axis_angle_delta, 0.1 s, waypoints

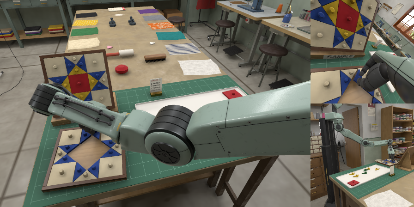R 761 131 52, 0 0 -100, 21 -98 0, 1, tips 20 43 148, 21 71 150, 8 54 76, -14 52 67. Base. Camera 245 339 583, 53 -57 -63, -73 -69 0

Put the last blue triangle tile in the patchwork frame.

position: 0.1 -0.2 -1.3; rotation: 0.01 -0.02 -1.00 1.3; gripper: 0.0; thumb: 0.2 0.8 -0.3; index: 0.2 -0.8 -0.3; middle: 0.0 0.0 0.0; ring: 0.0 -0.1 0.1
base: 0.0 0.0 0.0
